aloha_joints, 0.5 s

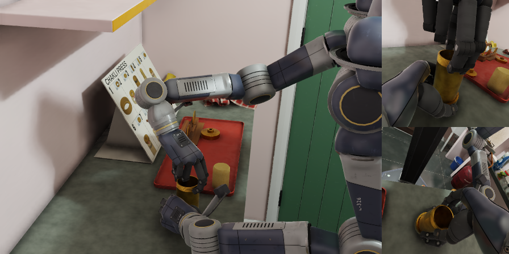R joints -8 60 -54 46 79 -105 -110, 433 54 910, 0 0 -100, -93 37 0, 50, tips 16 14 124, 24 79 126, 7 78 125, -10 43 56, -22 42 51. L joints -4 -7 10 84 75 -55 -38, 429 51 825, 1 -79 -61, -96 17 -23, 61, tips 15 -9 125, 21 -84 126, 4 -87 126, -13 -83 122, -28 -85 109. Torso joints 638. Base. Camera 121 926 1511, 30 -85 -44, -94 -35 3
[-0.062, -0.118, 0.167, 1.462, 1.313, -0.963, -0.668, 0.64, 0.015, -0.009, 0.125, 0.021, -0.084, 0.126, 0.004, -0.087, 0.126, -0.013, -0.083, 0.122, -0.028, -0.085, 0.109, -0.137, 1.050, -0.949, 0.802, 1.386, -1.839, -1.917, 0.52, 0.016, 0.014, 0.124, 0.024, 0.079, 0.126, 0.007, 0.078, 0.125, -0.010, 0.043, 0.056, -0.022, 0.042, 0.051, 0.638, 0.000, 0.000, 0.000]

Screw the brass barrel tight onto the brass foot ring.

[-0.062, -0.118, 0.167, 1.462, 1.312, -0.964, -0.668, 0.43, 0.016, -0.035, 0.121, 0.021, -0.070, 0.124, 0.004, -0.077, 0.124, -0.013, -0.078, 0.121, -0.028, -0.080, 0.109, -0.139, 1.049, -0.950, 0.799, 1.385, -1.836, -1.919, 0.37, 0.016, 0.033, 0.121, 0.023, 0.068, 0.124, 0.007, 0.069, 0.124, -0.010, 0.042, 0.056, -0.021, 0.041, 0.051, 0.638, 0.000, 0.000, 0.000]
